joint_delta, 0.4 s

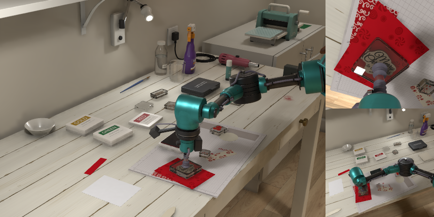R joints 107 23 -75 81 74 -96 56, 582 -103 784, 0 0 -100, 0 -100 0, 0. Torso joints 315. Camera 882 1043 1477, -18 -90 -40, -98 19 2

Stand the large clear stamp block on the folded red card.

R500501501503500498502540
